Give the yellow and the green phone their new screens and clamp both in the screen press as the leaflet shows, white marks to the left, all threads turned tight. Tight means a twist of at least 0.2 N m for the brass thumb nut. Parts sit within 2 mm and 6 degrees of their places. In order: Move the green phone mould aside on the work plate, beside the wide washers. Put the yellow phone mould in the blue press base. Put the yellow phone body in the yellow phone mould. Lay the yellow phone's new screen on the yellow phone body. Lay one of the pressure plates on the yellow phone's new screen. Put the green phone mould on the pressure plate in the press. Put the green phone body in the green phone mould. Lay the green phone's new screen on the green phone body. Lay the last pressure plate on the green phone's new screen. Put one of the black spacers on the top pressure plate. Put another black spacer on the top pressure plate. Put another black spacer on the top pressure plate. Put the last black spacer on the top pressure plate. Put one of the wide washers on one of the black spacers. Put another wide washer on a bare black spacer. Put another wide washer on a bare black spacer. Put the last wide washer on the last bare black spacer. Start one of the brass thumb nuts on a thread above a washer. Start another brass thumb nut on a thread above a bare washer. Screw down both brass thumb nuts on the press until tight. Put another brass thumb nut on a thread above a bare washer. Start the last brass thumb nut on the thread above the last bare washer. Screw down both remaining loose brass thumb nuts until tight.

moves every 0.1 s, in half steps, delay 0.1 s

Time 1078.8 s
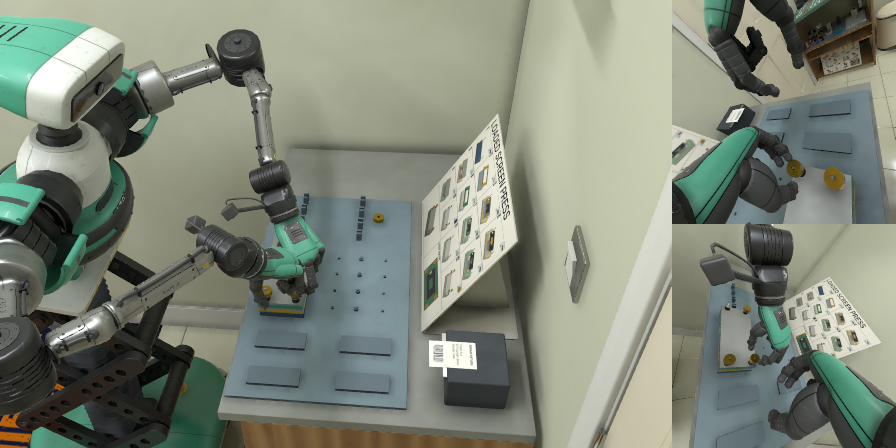C541 R469726461499600500568501573037t515521624i523572625m506572625r490540566l479539559e391673383 L477747490498600500444499583029t515475624i524432626m506432625r490457556l478459551e441675591

R500512518500438500500t501509498i500495499m500495499r500500498l500500499 L554502593500502500500i499500500m500499501
R501514522500430500500t500502500i500499500m500499500r500499500l501500500e565508532 L555508597500502500500i500502500r500499503l500500502e479522539
R503516524500428500500t500506499i500496499m500497499r500500499l501501499e573508540 L555510595500504498500r500500502e481524533
R505516526500428500500t499495502i500502501m500503501r500500501l500500501e577512546 L554512593i500501500r500500502e485526524
R503516528502428500500r500500501l500500501e579516554 L553514595502502500500r500501502l500500502e490528516
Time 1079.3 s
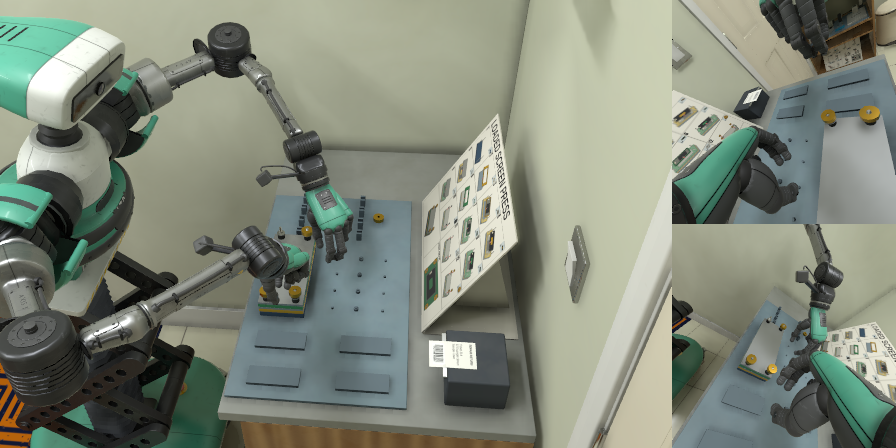C541 R471728466500600499519501598027t515527623i523569625m506568625r490540565l479539559e401675388 L492747513499600499446500584032t515476624i524430625m506429626r490458564l478460557e433678605

R503516528502430500500t500495501 L553516595502502500500e496532508
R503518528500430498500 L555518595500504500500r500501501e500532502
R505518528500430498500 L553520593500506498500l501500501e508532494
R505520530500430500500 L552520591500506498500e512530488
R505520530498428500500 L553526593
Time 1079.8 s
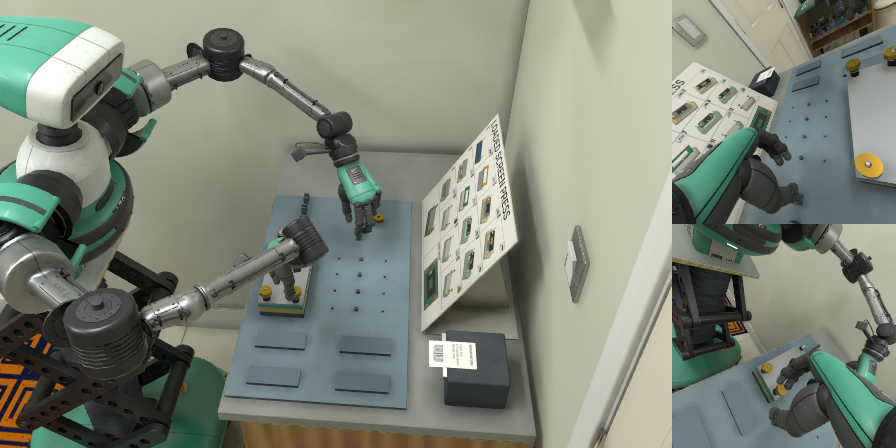C541 R472733473500600500456500590033t515523625i523570626m506570625r490540566l479539560e418678401 L507751538499600499449501586032t515477624i524430625m506429626r490460566l478460559e429685611

R503520528498428500500 L550528589l500501501
R503520528500430500500 L536530569502502498500
R503520528500430498500e547516595 L523524545
R501520526500430498500e541510597 L511514522
R503518524498430498500e533510597 L500504508
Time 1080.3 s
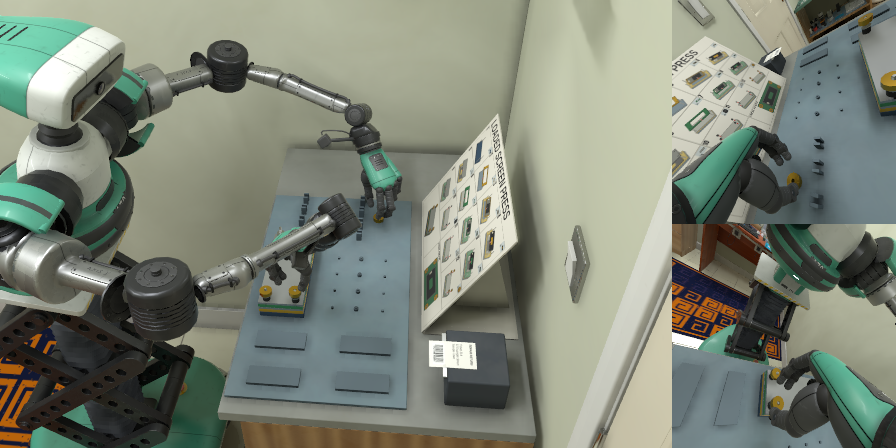C541 R474738481500600501410500544033t515523625i523570626m506570625r490540566l479539560e432682421 L520758558500600499451501587032t515477624i524430625m506429626r490460566l478461560e430691610

R501520524498430500500e527512597
R499520520498432500500
R498516514500444498500
R498512508500460498500
R496508502500478500500
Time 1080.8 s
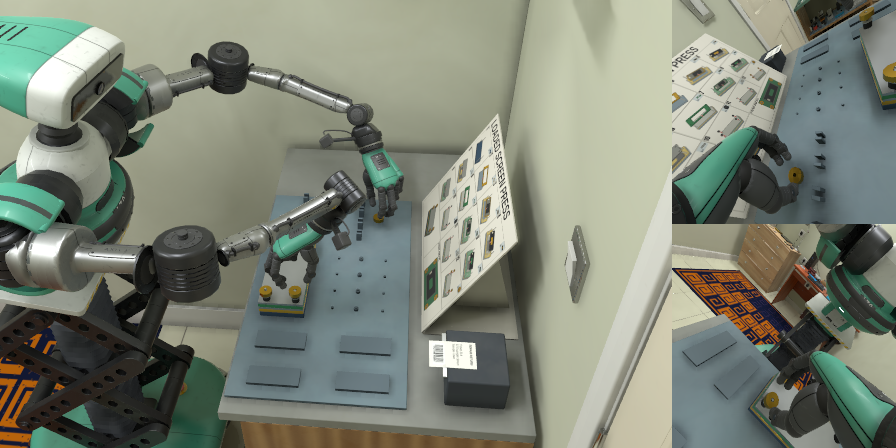C541 R476742487500600501401500484033t515523625i523570626m506570625r490540566l479539560e437683439 L520758559500600499451501587032t515477624i524430625m506429626r490460566l478461560e430691609

hold
R496502498
hold
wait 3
R494506498498500502500 L496506500
R494512498498498504500 L496510500
